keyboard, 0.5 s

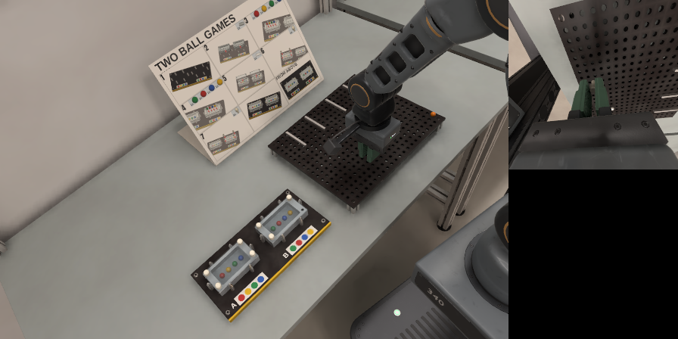R 125 683 542, 0 100 1, -67 0 75, 10. Base. Camera 751, -15 78 60, 98 19 0

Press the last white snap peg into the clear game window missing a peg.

> a95 s53 x10
